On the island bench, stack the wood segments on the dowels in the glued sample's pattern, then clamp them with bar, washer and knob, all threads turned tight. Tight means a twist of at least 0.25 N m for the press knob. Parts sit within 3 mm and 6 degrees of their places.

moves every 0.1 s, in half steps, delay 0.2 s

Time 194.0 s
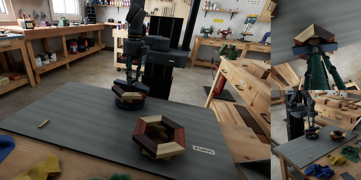C528 R501576421500600500401500489041e503460464

R500502500501602498500
R500502500500602500500
R500502500500602500500
R500502500501602498500
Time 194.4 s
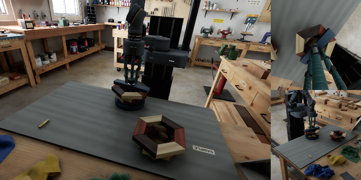C528 R501576421500600500421500562041e503460464

R500502500500604500500
R500502500500602500500e507524523
R500502500498602499500
R500500500498602499500e503518514
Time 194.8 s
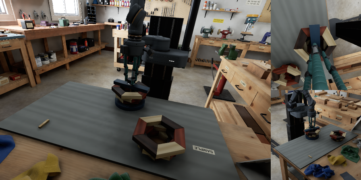C528 R501576421500600501487499599041e503460464

R500500500500604500500
R502500501500604500500
R500500500500602500500
R500500500500602500500
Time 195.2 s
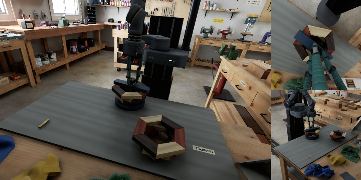C528 R501576421500600500561500580041e504465468

R500500500500600500500
R500500500500584500500e503508507
R500500500500558500511
R500500500500510500500
